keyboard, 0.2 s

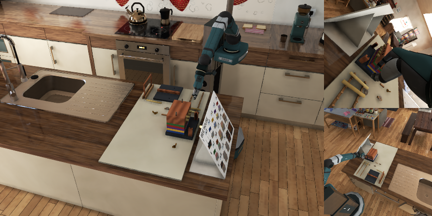R 194 1075 1582, -19 98 -2, -31 -8 -95, 6, tips 15 32 125, 15 62 126, 7 44 74. Base. Camera 1227, -1 59 81, 100 2 0

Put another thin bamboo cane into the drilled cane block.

> d1 f39 w18 i6 l3 x1
